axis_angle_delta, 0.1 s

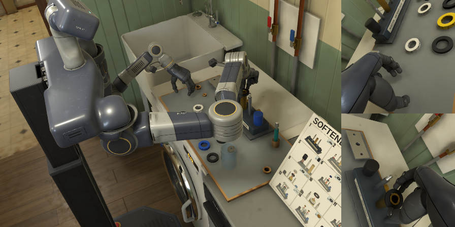R 617 6 1004, 0 0 -100, 77 64 0, 40, tips 15 17 125, 24 72 125, 6 72 125, -10 41 61, -22 40 55. L 450 269 899, 0 0 -100, -70 71 0, 50, tips 15 -14 124, 24 -79 126, 6 -80 125, -10 -40 66, -22 -39 59. Base. Camera 44 -940 1839, 20 74 -64, 92 -37 -15

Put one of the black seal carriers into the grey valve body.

right position: 0.0 0.0 -0.2; gripper: 2.5; thumb: 0.0 0.6 -0.1; index: 0.0 -0.3 -0.1; middle: 0.0 -0.3 -0.1; ring: 0.0 0.0 0.0; little: 0.0 0.0 0.0
left position: 0.0 -0.2 0.0; thumb: 0.0 0.0 0.0; index: 0.0 0.0 0.0; middle: 0.0 0.0 0.0; ring: 0.0 0.0 -0.1; little: 0.0 0.0 0.0
base: 0.0 0.0 0.0
